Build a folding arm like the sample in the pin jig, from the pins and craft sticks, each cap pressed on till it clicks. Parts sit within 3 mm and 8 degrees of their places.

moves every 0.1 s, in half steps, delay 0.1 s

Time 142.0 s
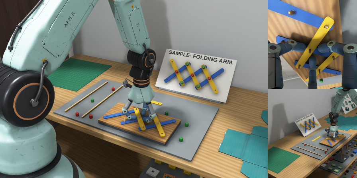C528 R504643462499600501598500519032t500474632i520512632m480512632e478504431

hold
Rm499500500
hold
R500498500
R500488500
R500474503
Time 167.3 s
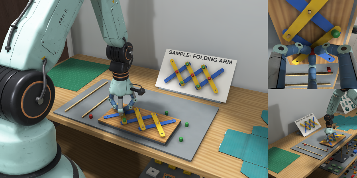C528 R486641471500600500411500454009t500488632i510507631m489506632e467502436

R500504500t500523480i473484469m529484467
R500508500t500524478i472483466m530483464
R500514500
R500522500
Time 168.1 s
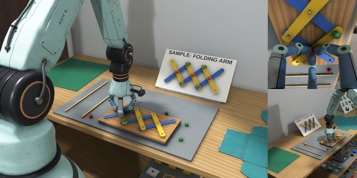C528 R486642471500600500411501454009t500489631i510508630m488507631e467503436

R500508500
R500500500
R500494500
R500494500
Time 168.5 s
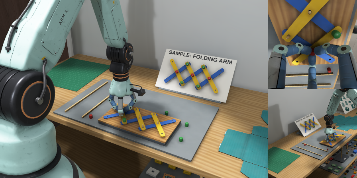C528 R486642471500600500411500454008t500489632i510507631m488506632e467503436

hold
hold
R500502500t500519483i476485475m526486474
R500504500t500507495i490494493m511494493
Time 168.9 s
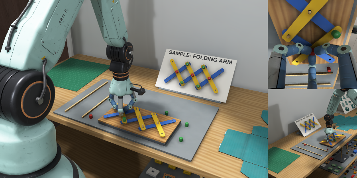C528 R486641471500600500411500454008t500489632i510507631m488506632e467502436

Rt500499500i501500500m499500500
R500500500t500497500i502502500m498502500
R500496500t500495500i504503500m496503500
R500492500
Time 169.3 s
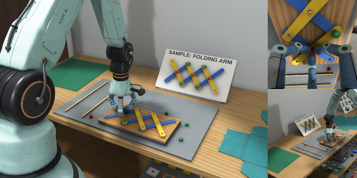C528 R486642471500600500411500454013t500486632i512508631m487507632e467502436

R499480498t500496500i502501500m498501500
R493470501500504500500i502500501
R461470503500524500500
R427478504500544500500t500499501i502500501m500500501
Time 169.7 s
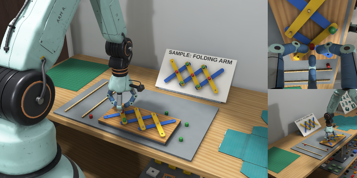C528 R484637472500600500409500458019t500482632i514509632m484509632e465500433

R408492507500558500500
R400508506500564500500
R410518505498558501500
R424522504500548503500
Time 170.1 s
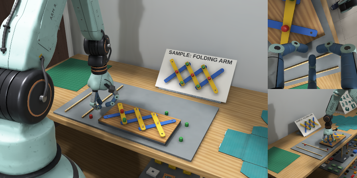C528 R464636473501600500400501499021t500481633i516509632m484509633e455496434

R450522504501534502500
R471520502500520500500
R487514500
R497504500501502502500
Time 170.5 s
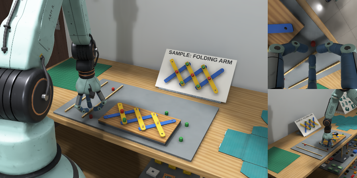C528 R454641474501600500402501521021t500481633i516509632m484509633e450499438

R500500500
hold
R500502500
R502514499
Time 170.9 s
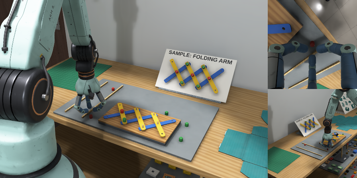C528 R454641474500600500402500521021t500481633i516509632m484509633e450499439

R502526499
R500530500
R500526500
R500518500
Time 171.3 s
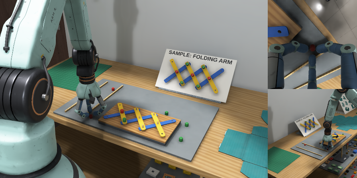C528 R454646473500600500402500521021t500481633i516509632m484509633e451502442

R500510500
R500506500
hold
hold
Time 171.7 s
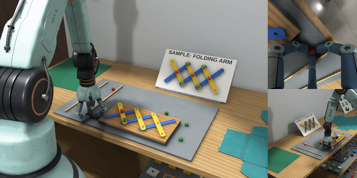C528 R454648473500600500402500521021t500481633i516509632m484509633e451504444

hold
Rt500506500i496498501m505498500
hold
Rt500505500i496497500m505497500
Rt500505500i495497500m505497500
Rt500500499i499499499m501499499
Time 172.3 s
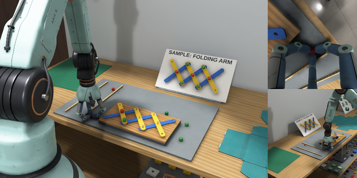C528 R454648473500600500402500521012t500487633i513508633m489507633e451504444

Rt500502497i496497496m504498496
Rt500504496i493496494m507496494
Rt500506496i492495494m508496494
R500496500t500505497i492496495m507496495
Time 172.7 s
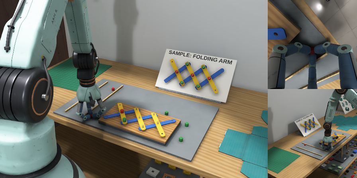C528 R454648473500600500402500521009t500487632i512506632m490506632e451504444

R500488500
R504478499
R515470496498498501500
R537466491498490501500
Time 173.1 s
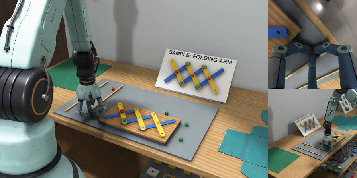C528 R454646473500600500402500521009t500488632i511507632m490505632e451502442

R569468484500482500500
R592472478500476500500
R602476478499474498500
R604482476499474498500
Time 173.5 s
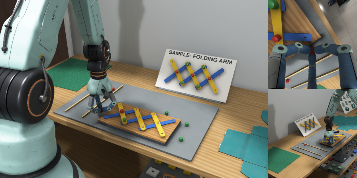C528 R468639470499600500400499509009t500488632i511507632m490505632e458498435

R605486475500472500500
R602492478500474500500
R593498479500476497500
R570504482500482497500
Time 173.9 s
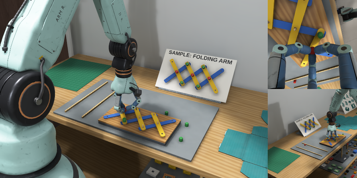C528 R491636465499600500401499489009t500488632i511507632m490505632e468498429

R545510490499488498500
R525510496499492498500
hold
R502500499
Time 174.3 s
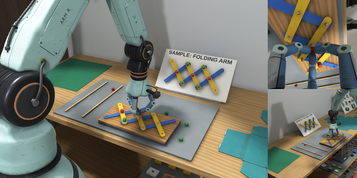C528 R502637462500600499402499479009t500488632i511507632m490505632e474500428

hold
hold
R498504501
R498508501
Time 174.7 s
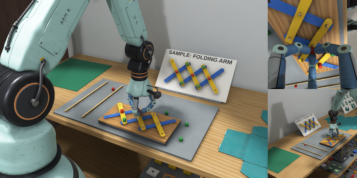C528 R503637462500600499402500479009t500488632i511507632m490505632e474500428

R500510500
R500510500
R500510500
R500512500
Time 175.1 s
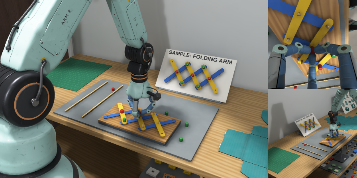C528 R502639462500600499402500479009t500488632i511507632m490505632e475501429

R500510500
R500506500
hold
hold
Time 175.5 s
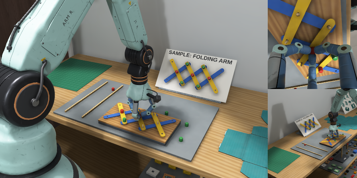C528 R502641462500600499402500479009t500488632i511507632m490505632e476502430

Ri493495495m507497496
hold
Rt500507495i489493492m510495493
R500502500t500516488i479488481m520489482
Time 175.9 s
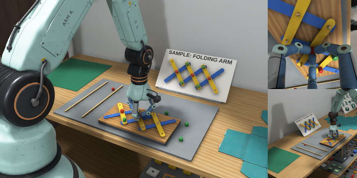C528 R502641462500600499402500479009t500488632i511506632m490506632e476502430

R500504500t500523479i471483466m528484467
R500508500t500524477i470482463m529483464
R500514500
R499522498t500524478
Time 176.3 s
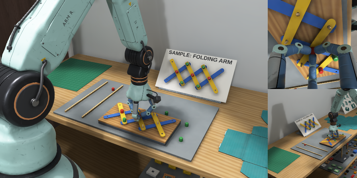C528 R502642462500600500402500479008t500488631i512507632m491506631e476503431

R499528498i469482463m529482463
R499526498i469482464m529482464
hold
R499516498
R499508498
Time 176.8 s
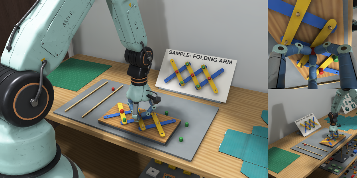C528 R503642462501600500402501479009t500489631i512507631m490507631e476503431

R499500498
R499494498
R500494500
hold
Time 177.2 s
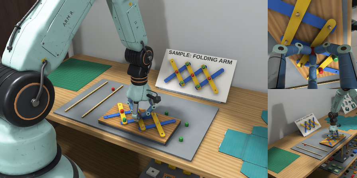C528 R502641462500600499402500479008t500489631i512507632m491506632e476503430

R500498500
hold
hold
R499504498t500519484i474485474m525485474
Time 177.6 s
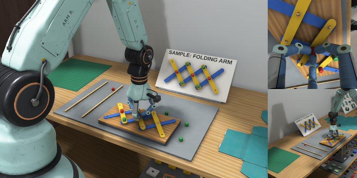C528 R502641462500600499402500479008t500489631i512507632m491506632e476502430

R499508498t500507495i489494493m510494493
Rt500499500i501500500m499500500
Rt500497500i502502500m498502500
R500498500t500495500i504503500m496503500
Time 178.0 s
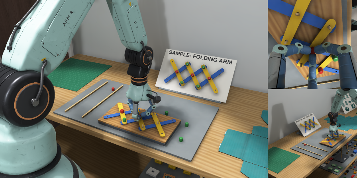C528 R502642462500600499402500479009t500488632i512506632m490506632e476503431

R500494500t500494500i505503500m494504500
R503480500i503502500m495502500
R510468500500502500500i501500500
R540470496500508500500t500500501
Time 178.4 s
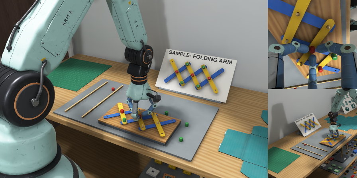C528 R503640462500600499402500479021t500481632i517510632m485509632e475502429

R575478494500514500500
R598492491500518500500
R607502489500520500500
R607508489500522500500
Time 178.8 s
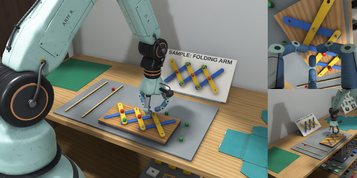C528 R517635461500600500401500488022t500481633i516509632m484509632e480502426

R605512491500522500500
R593518492502518499500
R578520492500514497500
R552520495500510497500
